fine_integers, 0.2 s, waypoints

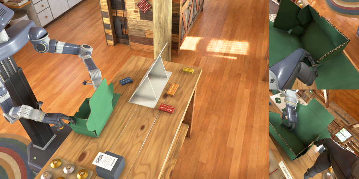R 481 -173 110, 42 10 -90, 81 40 42, 96, tips 15 -13 123, 23 106 124, 7 106 125, -10 40 66, -22 39 59. L 567 117 30, 22 29 -93, -22 94 25, 26, tips 18 -37 109, 19 -51 107, 4 -104 126, -13 -107 122, -25 -90 107. Base. Camera 1314 -792 1169, -36 66 -66, 91 41 -9
48115,-17282,11040,15009,23550,4531,9600,1527,-1258,12290,2293,10585,12388,660,10638,12500,-970,3987,6609,-2158,3905,5949,56717,11750,2953,-2785,28446,4013,2603,1758,-3668,10859,1933,-5121,10707,419,-10421,12603,-1288,-10682,12169,-2509,-8990,10658,0,0,0

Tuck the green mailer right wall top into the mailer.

47819,-14262,11011,14761,22925,3925,9600,1596,-1211,12326,2372,10568,12395,664,10652,12497,-991,4043,6677,-2104,3927,6019,56647,12005,1996,-2805,28549,4427,1094,2172,-6246,8654,2434,-3023,9234,469,-11032,12608,-1296,-10702,12163,-2497,-8993,10658,0,2,4
